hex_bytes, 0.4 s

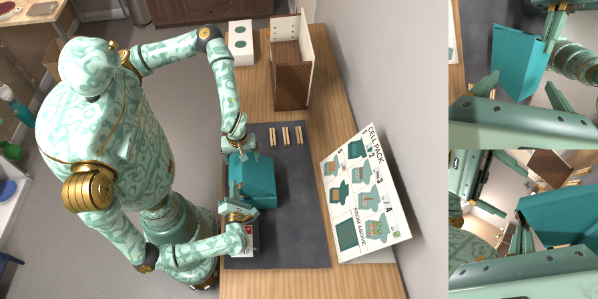R -79 980 536, 1 0 100, 73 68 0, 2. L -45 923 604, 5 100 0, -100 5 0, 96. Base. Camera 1158, -10 81 58, 99 12 0

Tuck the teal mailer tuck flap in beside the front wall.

80380C7FC8037F57A8FF780E8028068008008001FD800800800
